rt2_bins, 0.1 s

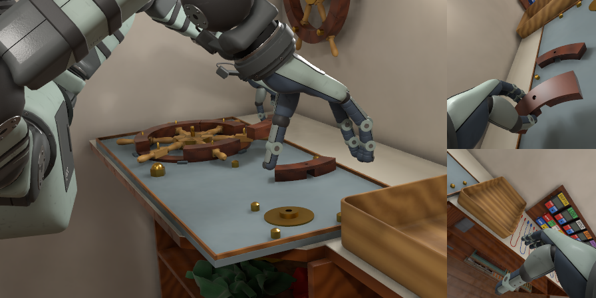R 441 -410 241, 0 1 -100, 100 7 0, 81, tips 13 -10 103, 18 89 104, 3 90 105, -11 90 102. L 558 366 95, -1 -5 -100, -90 44 -1, 28, tips 13 -18 104, 21 -58 105, 5 -59 105, -9 -35 47. Base. Camera 267 -1051 438, 11 96 -27, 99 -14 -7

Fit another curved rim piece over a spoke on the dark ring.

0 128 128 128 128 128 128 0 128 128 128 128 128 128 128 128 128 128 128 128 122 147 128 127 129 142 212 128 128 128 128 128 128 128 128 128 128 128 128 128 128 128
